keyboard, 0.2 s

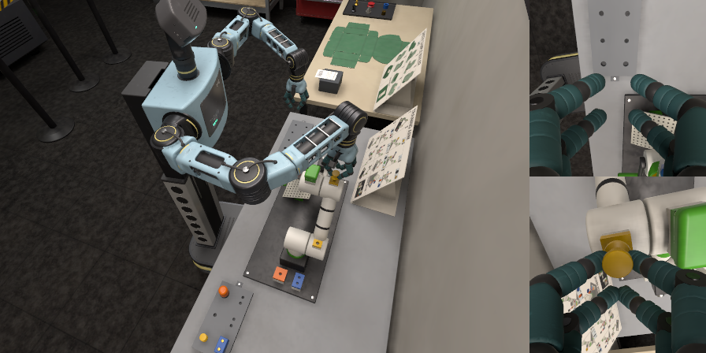R 189 756 585, 0 100 0, -85 0 52, 11, tips 18 -14 130, 19 14 131, -19 6 130, -19 -5 130. L 89 882 1071, 1 100 0, 93 0 -37, 21, tips 18 19 131, 19 -18 131, -19 -18 131, -19 18 131. Base. Camera 1896, -5 80 60, 100 6 0

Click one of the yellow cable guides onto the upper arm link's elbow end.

R> d1 f2 x11 thumb 0 14 -8 index 0 -22 -16 middle 0 -20 -17 ring 0 20 -17 L> x1
